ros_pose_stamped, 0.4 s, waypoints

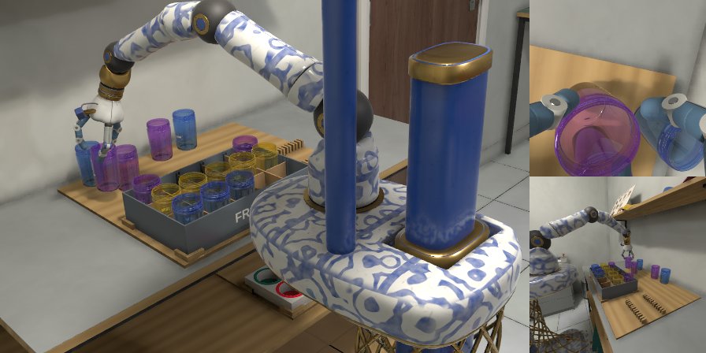R 728 164 155, 27 26 -93, 93 -31 19, 61, tips 0 -43 147, 25 14 144, -36 25 146. Base. Camera -713 924 803, 66 -61 -43, -70 -72 -5
pose: {position: {x: 0.7283, y: 0.1639, z: 0.1554}, orientation: {x: -0.786, y: -0.587, z: -0.190, w: 0.022}}
gripper: {position: 0.0613}
thumb: {thumb_x: 0.0000, thumb_y: -0.0426, thumb_z: 0.1465}
index: {index_x: 0.0254, index_y: 0.0144, index_z: 0.1441}
middle: {middle_x: -0.0364, middle_y: 0.0250, middle_z: 0.1463}
base: {forward: 0.0000, left: 0.0000, turn_left: 0.000}

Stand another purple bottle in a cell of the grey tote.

pose: {position: {x: 0.6446, y: 0.1263, z: 0.2276}, orientation: {x: -0.787, y: -0.588, z: -0.187, w: 0.024}}
gripper: {position: 0.0466}
thumb: {thumb_x: 0.0000, thumb_y: -0.0332, thumb_z: 0.1451}
index: {index_x: 0.0250, index_y: 0.0148, index_z: 0.1446}
middle: {middle_x: -0.0274, middle_y: 0.0109, middle_z: 0.1434}
base: {forward: 0.0000, left: 0.0001, turn_left: 0.000}
